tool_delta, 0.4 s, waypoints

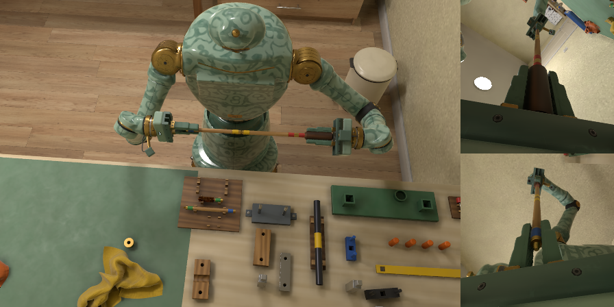R -105 1039 629, 100 0 -7, 0 100 0, 12. L 252 1036 604, -100 0 6, -5 38 -92, 25. Base. Camera 1295, 0 89 46, 100 0 0

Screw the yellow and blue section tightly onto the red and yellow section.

R499500500500499609488 L500500500500500608475 B500500500
